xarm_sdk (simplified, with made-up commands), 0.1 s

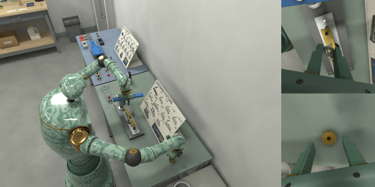R 594 -438 47, -1 0 -100, 94 34 -1, 52. L 441 28 176, -1 0 -100, 87 -50 -1, 21. Base. Camera 182 -898 1252, 26 65 -71, 92 -39 -2
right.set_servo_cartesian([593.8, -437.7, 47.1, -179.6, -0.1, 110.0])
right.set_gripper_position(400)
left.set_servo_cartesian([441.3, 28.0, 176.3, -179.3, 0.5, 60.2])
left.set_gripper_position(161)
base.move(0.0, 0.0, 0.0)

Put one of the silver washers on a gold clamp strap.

right.set_servo_cartesian([593.8, -437.6, 47.2, -179.6, -0.2, 110.0])
left.set_servo_cartesian([440.2, 4.9, 138.8, -180.0, 0.7, 69.2])
left.set_gripper_position(0)
base.move(0.0, -0.1, 0.0)
